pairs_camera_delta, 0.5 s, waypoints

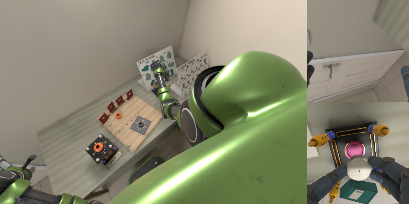R 77 -164 1017, -3 56 83, -82 46 -34, 30, tips 0 -24 145, 12 24 147, -12 24 147. L -642 292 525, -79 -7 61, 42 65 63, 126, tips 0 75 145, 12 -74 147, -12 -74 147. Base. Head -40 57. Camera 901, 0 -54 -84

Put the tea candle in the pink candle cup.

R: position x=+5 y=+31 z=+56 rotation rx=+0.3 ry=+0.1 rz=-0.1 grip=-15 thumb thumb_x=+0 thumb_y=+9 thumb_z=-3 index index_x=+0 index_y=-8 index_z=-2 middle middle_x=+0 middle_y=-8 middle_z=-2 | L: position x=+0 y=+1 z=+0 rotation rx=-0.3 ry=+0.2 rz=-0.1 | base forward=-1 left=+0 turn_left=+0.0 | head pan=+0.1 tilt=-0.1
